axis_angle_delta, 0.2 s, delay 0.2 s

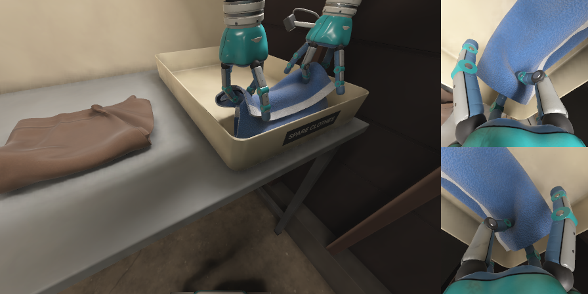R 581 -226 887, -5 10 -99, 47 -87 -11, 5, tips 0 -9 121, 75 0 122, 0 9 120, -83 0 119. L 479 -46 885, 4 -9 -100, 47 -88 9, 3, tips 0 10 122, 75 0 122, 0 -7 121, -76 0 122. Base. Head 0 43. Camera 160 0 1045, 73 0 -68, 0 -100 0

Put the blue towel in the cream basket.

right position: 2.8 1.4 -2.2; rotation: -0.40 -0.66 0.64 0.2; gripper: 0.0; thumb: 0.0 2.2 -1.6; index: 0.0 0.0 0.0; middle: 0.0 -2.7 -2.2; ring: -0.2 0.0 -0.1
left position: 2.6 1.5 -2.2; rotation: 0.36 -0.33 0.87 0.1; gripper: 0.0; thumb: 0.0 -2.2 -1.6; index: 0.0 0.0 0.0; middle: 0.0 2.8 -2.4; ring: 0.0 0.0 0.1
base: 0.0 0.0 0.0
head: -0.1 0.0
